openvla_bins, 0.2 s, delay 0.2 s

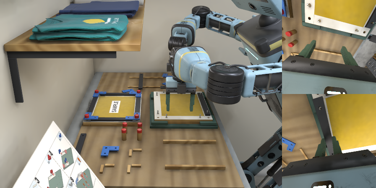R 169 -41 1558, 0 92 39, -2 39 -92, 21. L 152 54 1244, 1 92 38, 100 1 -3, 80. Base. Camera 655, -1 -92 -39

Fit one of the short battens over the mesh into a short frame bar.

128 131 130 128 128 128 0 128 128 128 128 128 128 185 128 128 128
